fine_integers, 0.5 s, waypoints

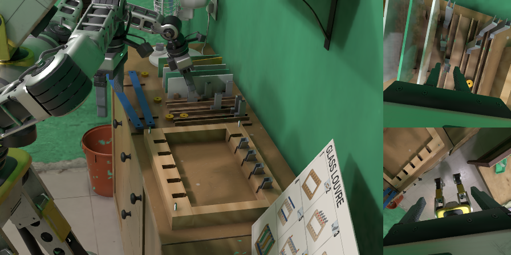R 278 -24 326, 0 0 -100, 0 -100 0, 110. L 353 586 85, 31 14 -94, 42 -91 0, 32. Base. Camera 638 -1161 941, -13 86 -50, 98 18 5
27797,-2419,32593,31414,1,1,11000,35304,58649,8516,-29550,-6534,-5227,3183,0,0,0

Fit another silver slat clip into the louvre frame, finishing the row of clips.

27794,-2430,32597,31415,0,1,11000,35320,58635,6855,-29551,-6526,-5236,3183,-20,-1,1
